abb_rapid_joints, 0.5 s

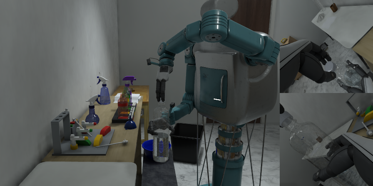R joints 8 -1 -28 88 97 -15 -8, 480 81 841, 17 98 0, 98 -17 0, 69, tips 13 3 126, 20 98 127, 4 77 126. L joints 121 5 -111 101 87 -99 145, 473 59 983, 1 1 -100, -57 -82 -1, 31, tips 15 -23 125, 24 -69 126, 6 -70 126. Torso joints 269. Base. Camera 995 956 1225, -41 -89 -21, -90 43 -2
T_ROB_R: MoveAbsJ [8.2,-1.1,-27.6,88.2,96.6,-15.5,-8.4], vmax, fine, tool0;
T_ROB_R: g_MoveTo 69.4;
T_ROB_R: Set_thumb [13.2,3.3,126.0];
T_ROB_R: Set_index [20.2,98.0,126.6];
T_ROB_R: Set_middle [4.0,77.4,126.3];
T_ROB_L: MoveAbsJ [121.1,5.3,-111.2,100.8,87.3,-99.2,145.5], vmax, fine, tool0;
T_ROB_L: g_MoveTo 31.3;
T_ROB_L: Set_thumb [14.6,-23.4,124.6];
T_ROB_L: Set_index [24.3,-69.4,125.8];
T_ROB_L: Set_middle [5.5,-70.1,125.6];
Set_torso [268.5];
Set_base [0.0,0.0,0.0];

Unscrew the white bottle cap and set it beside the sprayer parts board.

T_ROB_R: MoveAbsJ [9.2,-0.3,-28.0,87.9,96.7,-16.6,-7.2], vmax, fine, tool0;
T_ROB_R: g_MoveTo 53.9;
T_ROB_R: Set_thumb [16.2,13.3,127.0];
T_ROB_R: Set_index [20.3,93.7,127.6];
T_ROB_R: Set_middle [4.3,72.2,125.2];
T_ROB_L: MoveAbsJ [121.6,7.1,-111.3,104.4,83.9,-96.8,141.1], vmax, fine, tool0;
T_ROB_L: g_MoveTo 43.4;
T_ROB_L: Set_thumb [15.5,-17.4,124.6];
T_ROB_L: Set_index [24.1,-76.5,125.8];
T_ROB_L: Set_middle [6.7,-75.9,125.7];
Set_base [0.0,0.1,0.0];
